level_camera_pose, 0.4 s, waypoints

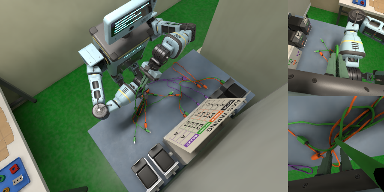R -90 1111 534, 0 100 -1, -74 -1 -67, 22. L -59 780 446, -49 77 -41, -65 0 76, 4. Base. Camera 1198, -6 90 43, 100 7 0
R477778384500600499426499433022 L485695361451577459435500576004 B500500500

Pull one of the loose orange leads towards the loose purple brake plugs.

L485695361451576459435500576000
